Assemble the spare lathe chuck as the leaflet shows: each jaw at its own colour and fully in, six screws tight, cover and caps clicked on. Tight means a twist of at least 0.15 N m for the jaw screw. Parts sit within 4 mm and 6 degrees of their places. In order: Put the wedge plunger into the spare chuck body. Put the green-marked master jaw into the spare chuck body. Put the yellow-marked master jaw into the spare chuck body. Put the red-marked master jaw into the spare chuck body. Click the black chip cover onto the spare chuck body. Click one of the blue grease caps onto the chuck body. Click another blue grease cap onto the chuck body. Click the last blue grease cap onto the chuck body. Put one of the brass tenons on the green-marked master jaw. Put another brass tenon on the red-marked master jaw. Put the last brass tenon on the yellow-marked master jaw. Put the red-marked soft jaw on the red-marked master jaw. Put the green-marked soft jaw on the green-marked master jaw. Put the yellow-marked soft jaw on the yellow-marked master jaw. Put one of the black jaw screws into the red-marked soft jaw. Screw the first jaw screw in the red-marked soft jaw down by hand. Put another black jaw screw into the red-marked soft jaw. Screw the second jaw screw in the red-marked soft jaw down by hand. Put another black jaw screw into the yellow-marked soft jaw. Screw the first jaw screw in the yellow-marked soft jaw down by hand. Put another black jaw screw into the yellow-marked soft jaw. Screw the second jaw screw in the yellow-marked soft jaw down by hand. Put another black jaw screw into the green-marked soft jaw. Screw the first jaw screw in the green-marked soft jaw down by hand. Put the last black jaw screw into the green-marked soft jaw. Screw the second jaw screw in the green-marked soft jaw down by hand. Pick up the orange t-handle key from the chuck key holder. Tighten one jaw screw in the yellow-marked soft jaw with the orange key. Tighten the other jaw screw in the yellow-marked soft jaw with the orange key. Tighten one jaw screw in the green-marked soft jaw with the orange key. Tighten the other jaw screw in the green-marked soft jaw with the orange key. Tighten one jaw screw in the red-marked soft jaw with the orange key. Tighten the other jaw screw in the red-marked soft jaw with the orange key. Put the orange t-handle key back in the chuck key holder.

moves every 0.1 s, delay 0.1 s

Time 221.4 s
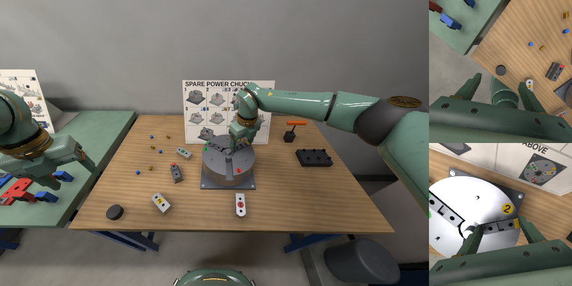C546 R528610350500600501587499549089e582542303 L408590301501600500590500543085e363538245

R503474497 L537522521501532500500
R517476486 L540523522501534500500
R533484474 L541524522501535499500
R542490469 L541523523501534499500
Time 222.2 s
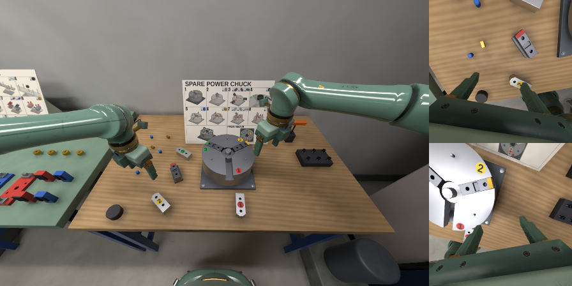C546 R549598334500600502587499550080e607534290 L440609320500600499586500449090e381542282

R543492467 L539522522501534500500
R542492468 L533519519501528500500
R542491468498500500500 L525515514501521499500
R542491467 L514508508501512499500
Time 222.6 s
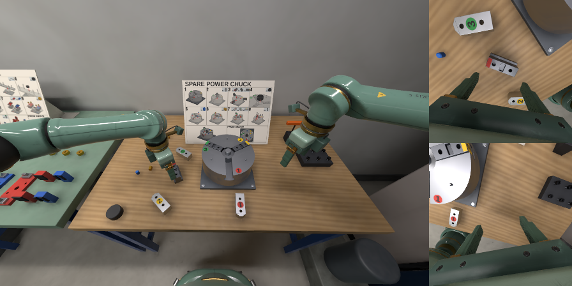C546 R567594320500600502587499550080e623533273 L457619329499600499553500415090e395550294

R542491467
R542491467 L500499500501501500500
R541492469
R535494474
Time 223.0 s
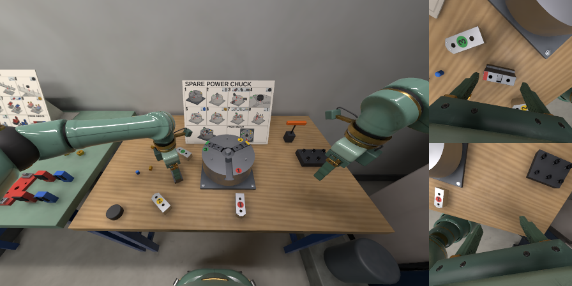C546 R586590306499600501587500550080e634534252 L460621331500600500543500410090e399552296

R527495480
R515497489
R505499496
hold
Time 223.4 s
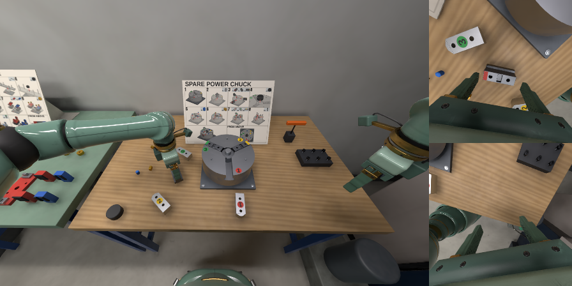C546 R597588298499600501587500550080e638538237 L460621332500600500543500410090e399552296

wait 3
R500500500
hold
R500500500
R500500500
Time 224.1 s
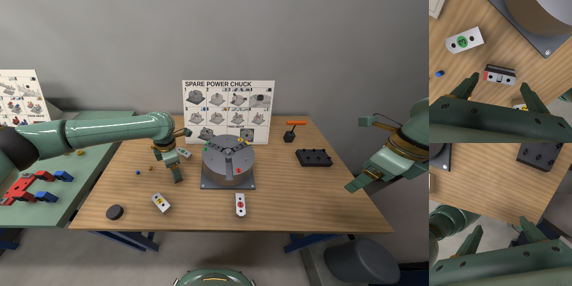C546 R597588297500600500587500550080e638538237 L460621332500600500543500410090e399552296

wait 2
L499506500
L498512501500499499500
L498513500
L499511500
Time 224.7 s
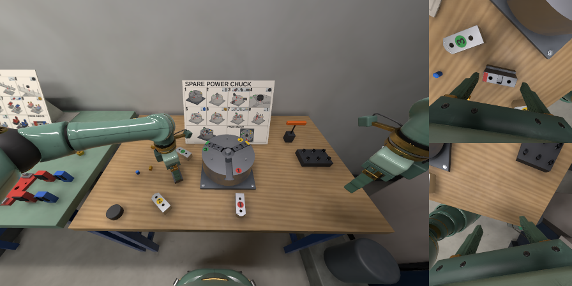C546 R597588298500600500587500550080e638538238 L460624332500600500543500410090e399554295

L500507499
hold
hold
L500499500500500500474
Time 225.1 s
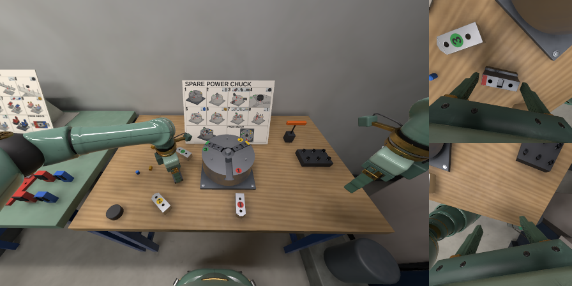C546 R597588298500600500587500550080e638538238 L460627332501600500544500410090e399556295

hold
hold
hold
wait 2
L500484500500499500500
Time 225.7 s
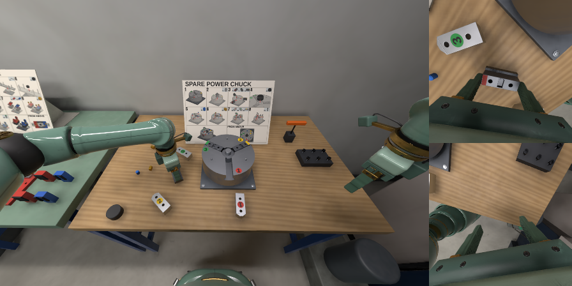C546 R597588298500600500587500550080e638538238 L460627332501600500544500410076e399556295

L502469499500497500500
L508456495500489500500
L515451491500480500500
L520458488500473500500e509467508
